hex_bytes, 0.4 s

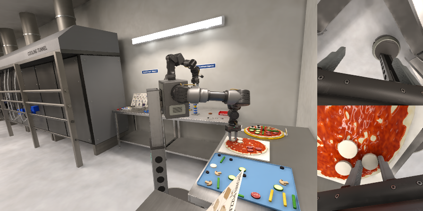R 562 583 1254, 0 100 0, -100 0 -10, 37. L 387 213 1763, 0 100 0, 10 0 -100, 110. Base. Camera 624, -2 20 98, 100 8 0

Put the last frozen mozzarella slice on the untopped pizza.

8007FF8217F78058008E0800800800800800800000800800800
